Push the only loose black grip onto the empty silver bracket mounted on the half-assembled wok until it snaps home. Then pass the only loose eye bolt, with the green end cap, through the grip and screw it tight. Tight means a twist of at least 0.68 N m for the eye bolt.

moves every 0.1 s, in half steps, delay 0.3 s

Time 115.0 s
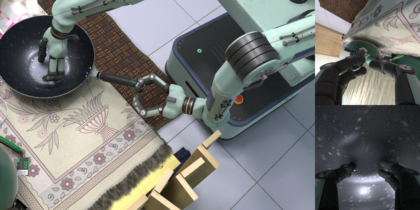C564 R443809422468592477546493411064t500457677i515544678m485542678e534690435 L525787391409528532480537409007t500515659i515486660m485486660e582679366

Rt500498501 L518514509579478473500m500500499
Ri500504501 L513516516600470465500
Rt500497500 L511512520605468462500e547526440
Ri500503501 L510506523607470462500m500499500e548528446
L508504525608470464500e552530445
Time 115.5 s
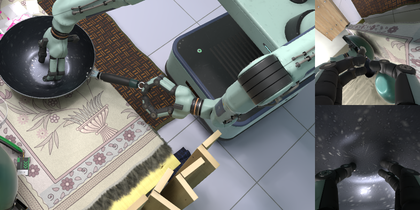C564 R443809421468592477546493411064t500457677i515544678m485542678e534690434 L531789392409527531503580440007t500515659i515486660m485487661e590682353

Rt500497501 L506498523605468462500e554530447
Ri500502502 L504490522605468462500e557526450
L501486520608470464500e557528454
Rt500496502 L501484518608470464500
Ri500501502 L498480514606470464500
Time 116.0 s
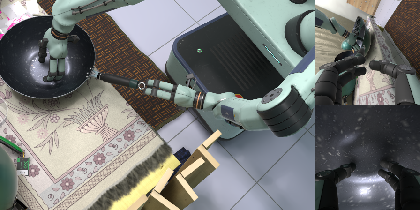C564 R443810421469592477546493411064t500457676i515544678m485542678e534690434 L534789398409528531538585537007t500515659i515486660m485486660e604690338

L495478509605468462500
Ri500500502 L492478503607468462500
L489476498608468464500e576542467
L489478492606468464500e577546473
L488482488606470464500e580554479
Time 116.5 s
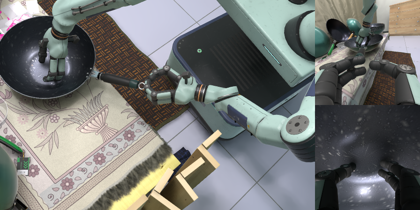C564 R443809421469592477546493411064t500457676i515544678m485542678e534691434 L534783402409528531532498595007t500515659i515486660m485486660e621699326

Ri500500501 L489488482608468464500
L488490478607468462500
Rt500496502 L488494476605468462500
Ri500499501 L488500474606468464500
L492506475606468464500
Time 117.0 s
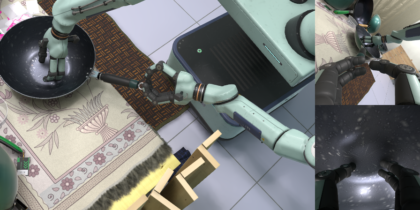C564 R443809421469592477546493411064t500457676i515544678m485542678e534690434 L531778399409528531491414549007t500515659i515486660m485486660e642713319

L494510475606468464500e558572523
Rt500496501 L494516479606468464500e549564524
Ri500499501 L497522480605468462500e543562529
L499526484605468462500e539558530
L502526489606468464500
